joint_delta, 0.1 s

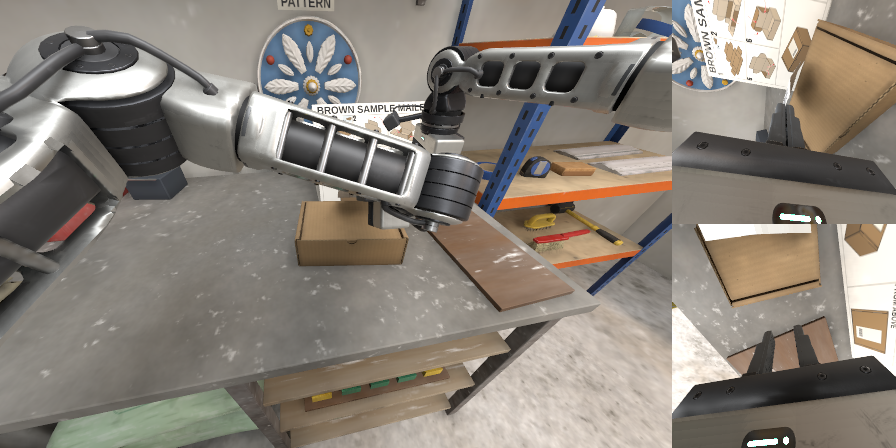R joints 114 26 -112 66 -66 89 -56, 550 -183 144, 1 0 -100, 100 3 1, 28. L joints 110 -6 -104 92 -127 100 17, 507 -53 167, 85 27 -46, -47 -1 -88, 0. Torso joints 307. Base. Head 0 37. Camera 127 0 374, 80 0 -60, 0 -100 0

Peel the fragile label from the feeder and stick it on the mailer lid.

L497499497501498499503499 B500500500
